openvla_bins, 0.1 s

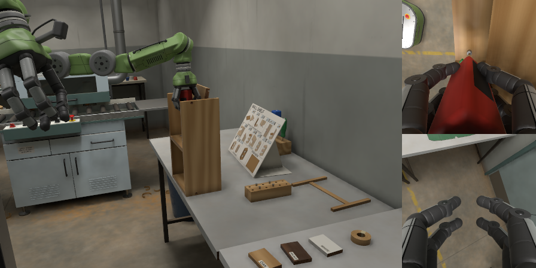R -250 -28 554, 42 91 -7, -6 -5 -100, 21, tips 19 -19 147, 18 19 147, -18 19 147, -18 -18 147. L -55 -101 1371, 9 98 19, 95 -14 28, 22, tips 20 17 144, 18 -20 145, -18 -16 144, -18 15 144. Base. Camera 640, -4 -96 -28

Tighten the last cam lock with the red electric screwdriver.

128 128 128 128 128 128 43 128 128 128 128 128 128 128 128 128 128 128 128 129 128 127 128 128 128 13 128 128 128 128 128 128 128 128 128 128 128 128 128 128 128
